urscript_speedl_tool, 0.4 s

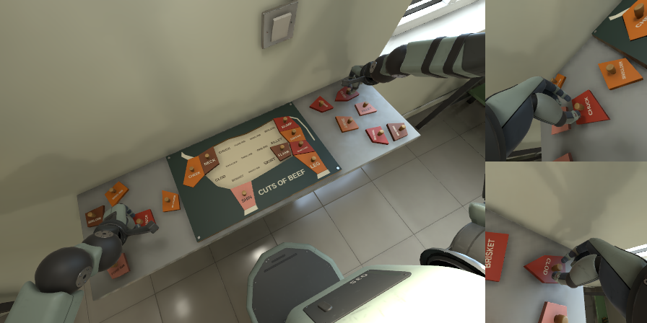R 339 617 554, 0 100 0, 7 0 100, 13, tips 13 22 105, 13 57 105, 6 37 62, -9 34 55. L -334 599 104, 1 100 0, 58 0 -81, 14, tips 12 -21 105, 12 -58 106, 6 -37 63, -8 -34 55. Base. Camera 649, -6 91 42, 100 6 0

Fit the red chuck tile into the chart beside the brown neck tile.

speedl(in_tool([0.001, 0.001, 0.018, 0.00, 0.00, 0.00]), a=5) # right
rq_move(252) # right
set_thumb([0.000, 0.010, 0.000]) # right
set_index([0.003, -0.017, 0.000]) # right
set_middle([0.000, 0.000, 0.000]) # right
set_ring([0.000, 0.000, 0.000]) # right
speedl(in_tool([0.000, 0.000, 0.000, 0.00, 0.00, 0.00]), a=5) # left
rq_move(211) # left
set_thumb([0.000, 0.000, 0.000]) # left
set_index([0.000, 0.000, 0.000]) # left
set_middle([0.000, 0.000, 0.000]) # left
set_ring([0.000, 0.000, 0.000]) # left
set_base([0.000, 0.000, 0.000])
